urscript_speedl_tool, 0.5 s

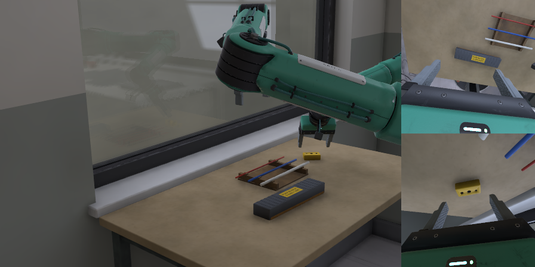R 377 562 1761, 1 84 55, -100 -1 2, 85. L 133 310 1403, 0 100 0, 67 0 74, 110. Base. Camera 626, -1 28 96, 100 3 0

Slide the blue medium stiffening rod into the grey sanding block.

speedl(in_tool([0.011, 0.005, 0.060, -0.02, -0.02, -0.03]), a=5) # right
rq_move(67) # right
speedl(in_tool([0.000, -0.001, 0.000, 0.00, 0.00, 0.00]), a=5) # left
rq_move(0) # left
set_base([0.000, 0.000, 0.000])
